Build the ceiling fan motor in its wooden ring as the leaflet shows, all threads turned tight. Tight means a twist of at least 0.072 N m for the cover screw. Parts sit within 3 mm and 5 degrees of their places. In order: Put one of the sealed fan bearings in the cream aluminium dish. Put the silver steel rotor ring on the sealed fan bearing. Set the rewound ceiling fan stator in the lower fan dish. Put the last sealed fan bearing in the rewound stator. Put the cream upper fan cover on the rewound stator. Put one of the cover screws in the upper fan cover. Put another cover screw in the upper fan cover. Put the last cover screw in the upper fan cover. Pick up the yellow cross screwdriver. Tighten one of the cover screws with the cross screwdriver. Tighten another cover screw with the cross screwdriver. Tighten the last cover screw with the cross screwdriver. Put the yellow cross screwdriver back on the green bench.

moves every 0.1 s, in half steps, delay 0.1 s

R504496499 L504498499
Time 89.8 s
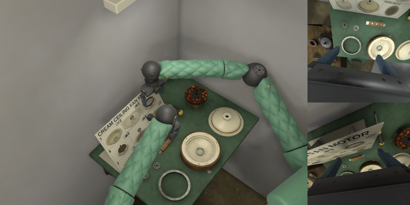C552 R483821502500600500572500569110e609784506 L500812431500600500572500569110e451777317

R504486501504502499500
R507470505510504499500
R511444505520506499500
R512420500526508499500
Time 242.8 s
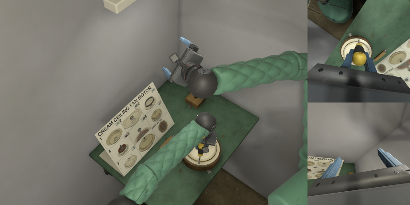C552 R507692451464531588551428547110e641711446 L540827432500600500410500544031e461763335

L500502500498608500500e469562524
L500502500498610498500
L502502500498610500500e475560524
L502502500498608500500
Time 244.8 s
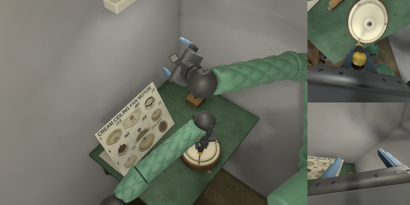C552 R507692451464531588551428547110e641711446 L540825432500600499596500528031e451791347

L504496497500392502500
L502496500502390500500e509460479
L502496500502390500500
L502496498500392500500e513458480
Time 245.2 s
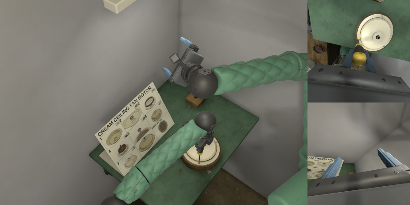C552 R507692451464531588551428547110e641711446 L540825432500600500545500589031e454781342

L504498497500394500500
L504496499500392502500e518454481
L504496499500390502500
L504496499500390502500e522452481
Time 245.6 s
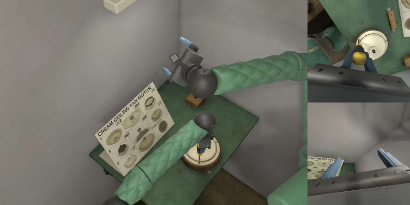C552 R507692451464531588551428546110e641711446 L540825432500600499456500590031e458770337

L506498497500392500500
L506496499500392500500e524452483
L504496499500392502500
L504496501500390502500e532448486
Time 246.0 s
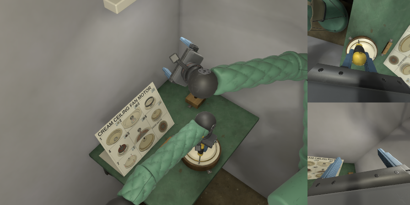C552 R507692451464531588551428547110e641711446 L540825431500600499408501539031e464758333

L506498501500392502500
L504496501500392502500e535450489
L504496501500390500500e541446487
L504496501502390500500
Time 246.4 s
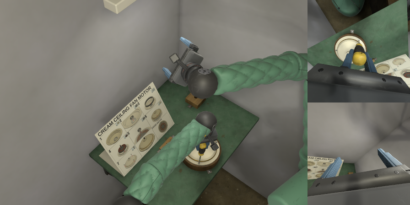C552 R507692451464531588551428547110e641711446 L540825432500600499409500459031e473745329

L504496501500390502500
L502496500500394502500e554444495
L502496502500392502500
L504496501500392500500e564442497
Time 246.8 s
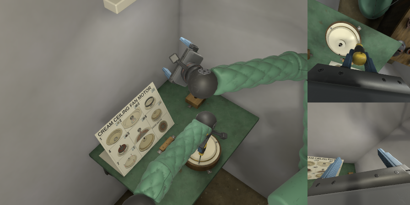C552 R507692451464531588551428547110e640711446 L540825432500600500469500405031e486732326

L502498502500400500500
L502506500500436502500e531478508
L502512500500486502500
L500510500500542500500
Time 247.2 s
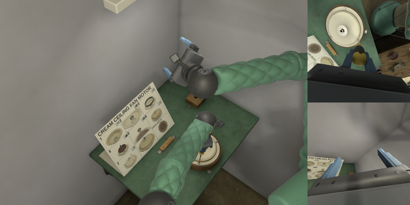C552 R508692451464531588551428546110e640711446 L541826432499600500526500403031e494725325

L502504498498586498500
L502502498500606498500
L501502496500612498500
L503502496500612498500
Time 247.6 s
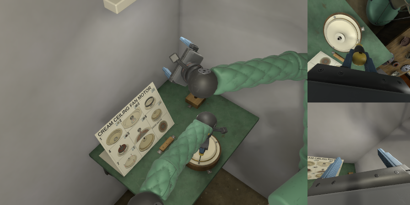C552 R507692452464531588551428547110e640711446 L540827432500600499465499406031e479738328

L503502496500612500500e440570522
L504502497500608498500
L502502498500610498500e448570521
L502502498498610498500
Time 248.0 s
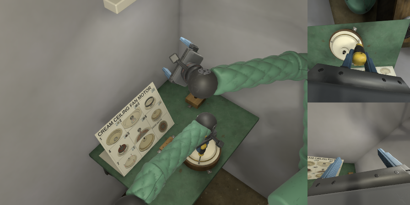C552 R507692451464531588551428547110e641711446 L540827432499600500404499473031e469751331

L502502498498610498500e459566524
L502502498498612498500
L502502498500612500500e463566523
L502502498500610500500
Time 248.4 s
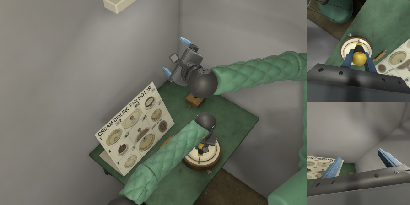C552 R507692451464531588551428547110e641711446 L540827432500600500410500544031e461764335

L502502500498608500500e469562524
L500502500498608500500
L500502500498612498500e475562524
L502502500498610498500
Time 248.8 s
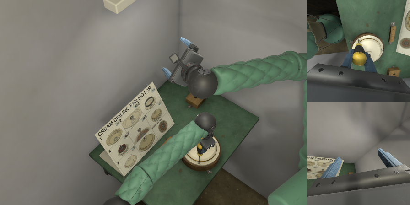C552 R507692451464531588551428547110e641711446 L540827432500600500480500598031e456775339

L504502499498610500500e481556525
L504502499498612500500
L502502500498610500500e483558524
L502502500498610500500
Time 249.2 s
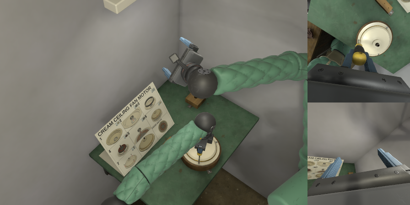C552 R507692451464531588551428547110e641711446 L540827432500600500549500587031e452786344

L504502499498612500500e487556526
L504502499498610500500
L504502499498602500500e491552523
L504502499498564500500
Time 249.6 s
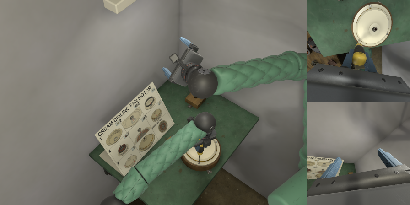C552 R507692451464531588551428547110e641711446 L540827432500600500597500522031e450796349

L504502499498522500500
hold
hold
L502494500
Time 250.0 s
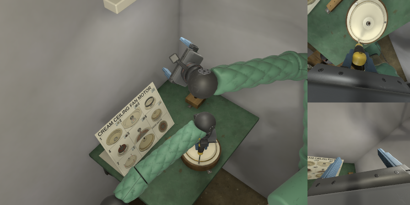C552 R507692451464531588551428546110e641711446 L540827432500600500600500504031e450797349

L502486500498492500500
L502486498500454500500e503480490
L504492497500414502500e506462481
L504494497500396502500e508460481
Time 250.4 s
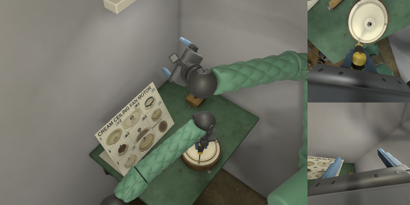C552 R507692451464531588551428547110e641711446 L539826432500600500596500527031e451792347

L504496499500390500500
L502496500502390500500e509460477
L502496498500392500500
L504496497500390500500e513454478
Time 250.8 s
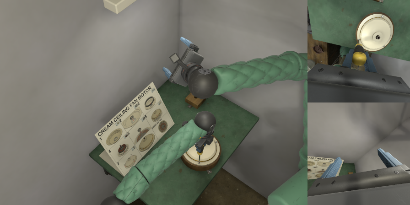C552 R507692451464531588551428547110e641711446 L540825432500600500546500589031e454782342

L504496499500390502500
L504496499500390502500e516456482
L504498497500392500500
L504496497502394500500e517458480
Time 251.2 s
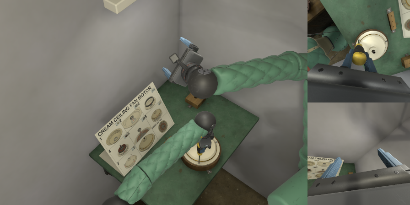C552 R507692451464531588551428546110e641711446 L540825432500600499465501594031e458771338

L504496499502392502500
L506496499500392502500e526450486
L506498499500392500500
L504496501500392500500e530450486
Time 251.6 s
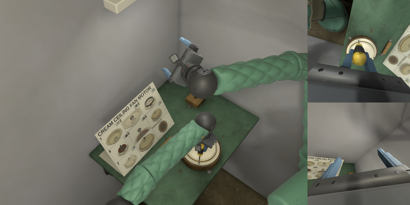C552 R507692451464531588551428546110e641711446 L540825431500600500408500539031e463759333

L504496501500392500500
L506496501500390502500e539446489
L504498501500390502500
L504496501500392500500e543446490
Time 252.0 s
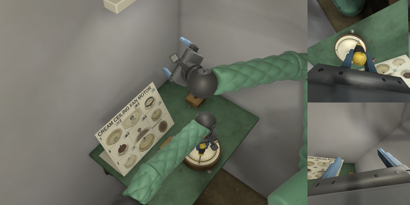C552 R507692451464531588551428546110e641711446 L540826432500600500409500459031e472747329

L504496501500390500500
L502496502500390502500
L502496500500390502500e560444494
L502496500500392500500
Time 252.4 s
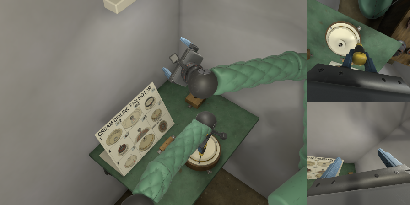C552 R507692451464531588551428546110e641711446 L540826432500600500469500405031e484733326

L502498502500402500500e563448500
L502506502500438500500
L504512499500484500500
L502510500500540500500
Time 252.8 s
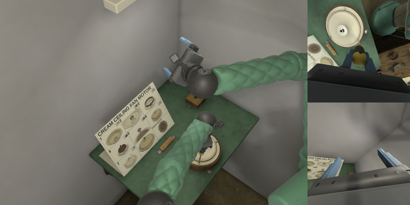C552 R508692451464531588551428546110e640711446 L541827432500600500526500403031e493725325

L502504498498584500500
L502502498500602498500
L501502496500606498500e430570517
L503502496500604498500
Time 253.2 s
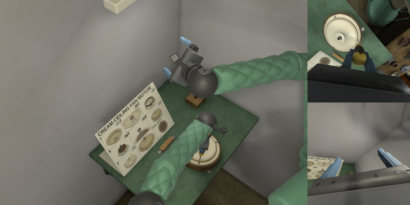C552 R507692452464531588551428547110e640711446 L540827432500600499466499406031e480737327

L504502497500604500500
L504502497500606500500e447566523
L502502498500604498500
L502502498500604498500e454564520
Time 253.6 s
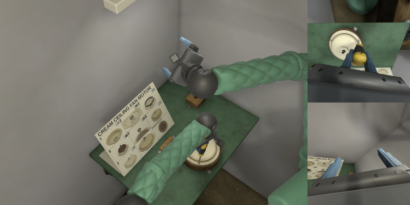C552 R507692451464531588551428547110e640711446 L540827432499600500410499457031e470749331

L502502498500608498500
L502502498500606498500
L502502498498606498500e463564523
L502502500498608500500
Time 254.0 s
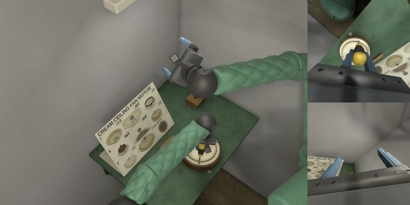C552 R507692451464531588551428547110e641711446 L540827432500600500405500533031e462761334

L502502500500600500500e471558522
L502502498500566498500
L502502498500526500500
hold
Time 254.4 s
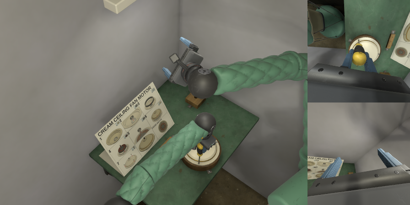C552 R507692451464531588551428547110e641711446 L540827432500600500437500578031e459768336

hold
L504500499498496500500
L502496500498488500500
L502482500500490500500
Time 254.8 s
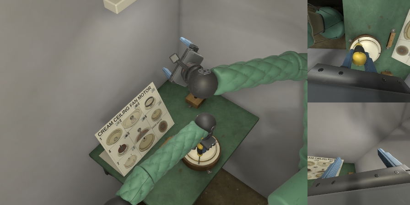C552 R507692451464531588551428547110e641711446 L540827432500600500434500575031e459767336

L502464500500490500500
L499440510500470500500e518470496
L495428525500444500500e530452498
L493436537500422500500e535446503
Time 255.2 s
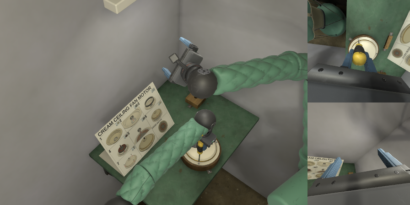C552 R507692451464531588551428546110e641711446 L539818433500600500422500563031e463760335

L490454544500404502500e540446509
L486470546500396502500e542450513
L486482546500396502500e542454515
L486488546500394502500e545454518
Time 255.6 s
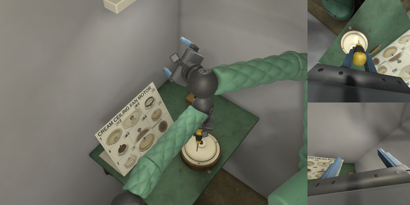C552 R507692452464531588551428547110e640711446 L536810443500600499400500496031e473748336

L488494546502394502500e547454522
L488498546502396502500e548456524
L486502546500394500500e550458530
L486508548500394500500
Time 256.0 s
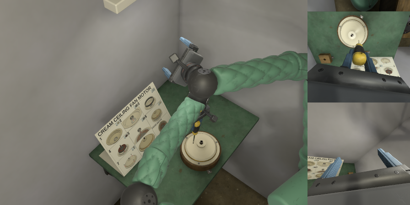C552 R507692451464531588551428546110e641711446 L533809453500600500434500425031e484737339

L486514546500396502500
L488520546500396502500
L488526544500396502500e560470544
L487538540500406502500e557478547
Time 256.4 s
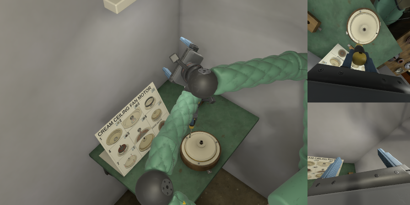C552 R507692452464531588551428547110e641711446 L529815465500600499517499401031e497729347

L490544534502420502500e545488548
L494540519500450502500e523498539
L497524506500480500500e506506527
L500510500e496510517
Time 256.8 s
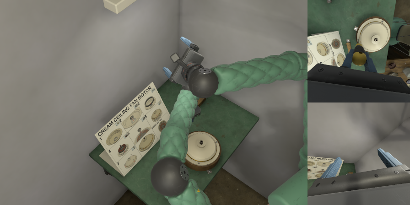C552 R508692452464531588551428547110e641711446 L527823470500600499554500416031e504726353

L502500498e493510511
L502496498500500500500e493508511
Le493508511
hold
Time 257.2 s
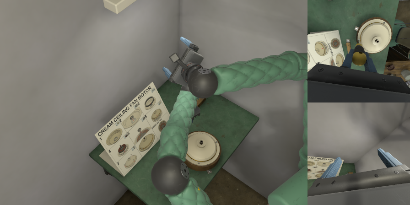C552 R507692451464531588551428547110e641711446 L527823470500600499554499416031e504726353

hold
hold
hold
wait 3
L501502496502500500500
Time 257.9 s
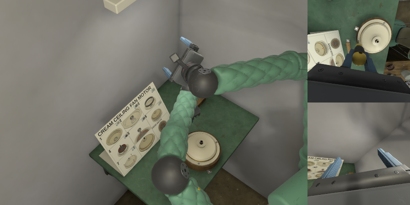C552 R507692452464531588551428547110e641711446 L527823470500600499554499416031e504726353

L501508494
L501512494
L501514496500506502500
L502508498500542502500
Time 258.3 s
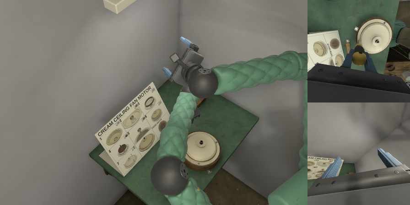C552 R507692452464531588551428547110e641711446 L527826470500600501553501415031e504726353

L502504498500582500500
L500504498498600498500
L498504498498604498500
L499504496500604498500e435564511
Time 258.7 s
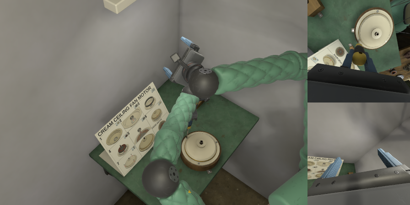C552 R507692452464531588551428547110e640711446 L527826470499600500497500400031e491737353

L501504496500604500500
L501504496500604500500
L500504498500604500500e446564515
L500504498500602500500
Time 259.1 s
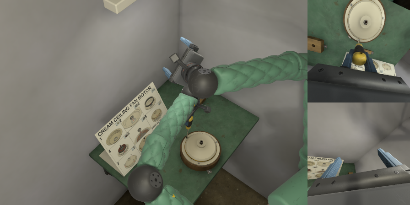C552 R508692451464531588551428547110e641711446 L527826469499600501428500431031e480748354

L500502498500606500500
L500502498500604500500e462560515
L500502498500604500500
L500502498500602500500
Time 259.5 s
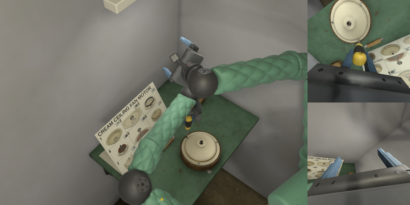C552 R507692452464531588551428547110e641711446 L527826469500600501400500502031e472759356

L500502498500604500500e468558518
L500502498498602500500
L500502498498604500500e476552519
L500502500498604500500
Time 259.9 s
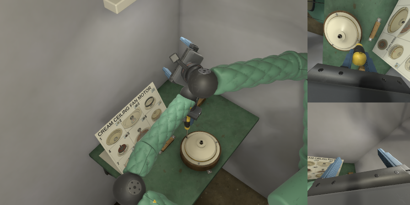C552 R507692451464531588551428547110e641711446 L526826469500600501429499571031e466769358

L500502500500606500500e480552519
L502502498500604500500
L502502498500602500500
L502502500498604500500e484550518
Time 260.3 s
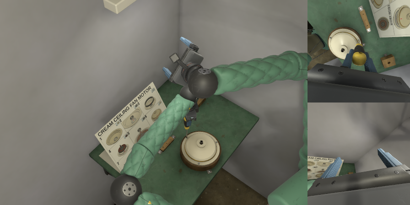C552 R507692451464531588551428547110e641711446 L526826469500600501500499600031e462778361

L500502500498604500500
L502502500498606500500e488546518
L502502500498602500500
L502502500500602500500e490544517
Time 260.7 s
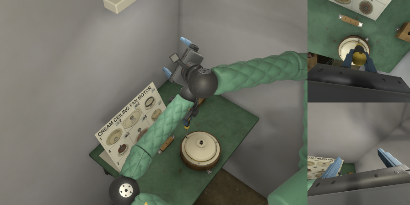C552 R507692451464531588551428547110e641711446 L526826469500600501570500571031e460786364

L502502500500598500500
L502502500500560500500
L502502500500522500500
hold
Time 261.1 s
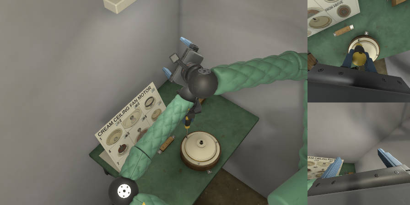C552 R507692451464531588551428547110e641711446 L526826469500600501597500523031e459790365

hold
L502494500
L502486500500492500500
L502486498500454500500e506482499
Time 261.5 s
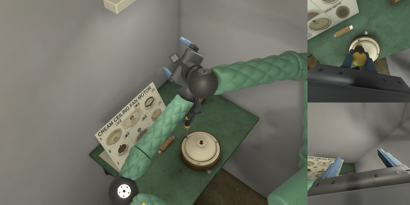C552 R507692452464531588551428547110e641711446 L526825470500600501597500525031e459790365

L502492498500414500500e509468493
L501494496500396500500
L502496498500392500500
L502496498500392500500e511470494
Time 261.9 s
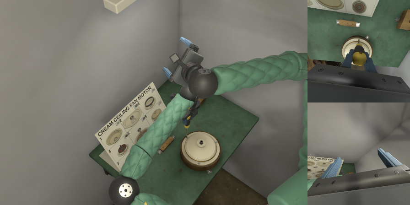C552 R507692451464531588551428546110e641711446 L526825469500600500557500582031e461782362

L502496500500390500500
L504496497500392500500e513466492
L504498497502390500500
L504496497502390500500e515464492
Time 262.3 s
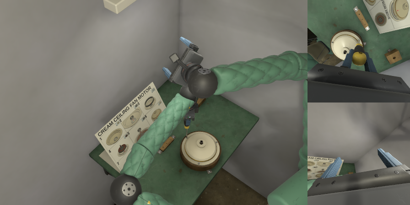C552 R507692451464531588551428547110e641711446 L526825469500600500477500597031e464773359

L504496497500392500500
L504496499500394500500e522460497
L504498499500394500500
L504496499500390500500e526460497
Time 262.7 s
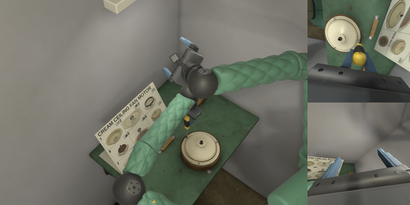C552 R507692451464531588551428547110e641711446 L526825469500600500414500551031e469763357

L504496499500390500500
L504496499500390500500e532456498
L502496500500388500500
L502496500502390502500
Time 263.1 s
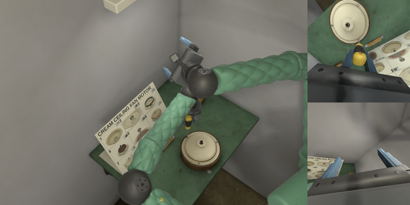C552 R507692451464531588551428547110e641711446 L527825469500600500408500460031e476752355

L504496499500392502500e540454501
L504496499500392500500
L502496502500392500500e547454504
L502496500500390500500
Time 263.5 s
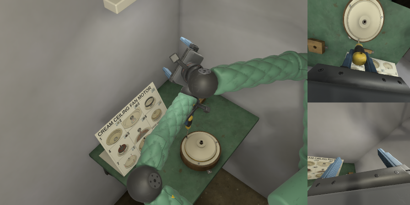C552 R507692451464531588551428547110e641711446 L527825469500600500457500410031e486741353

L502496500500392500500
L502496500500392500500e560454508
L502498500500398500500
L502504500500438500500
